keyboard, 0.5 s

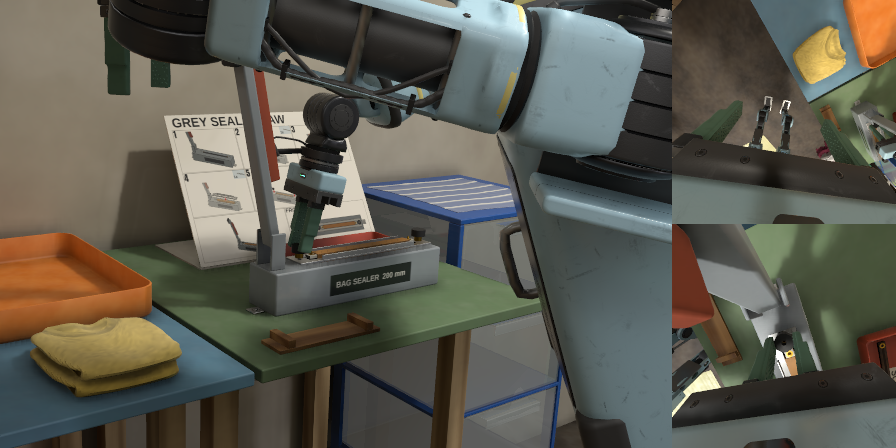R -42 338 1295, -19 98 -11, -50 0 87, 25. L -202 62 883, 0 100 0, 13 0 99, 110. Base. Camera 441, 1 23 97, 100 -4 0

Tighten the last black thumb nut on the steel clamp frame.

R> d1 f1 s2 e45 l1 x6
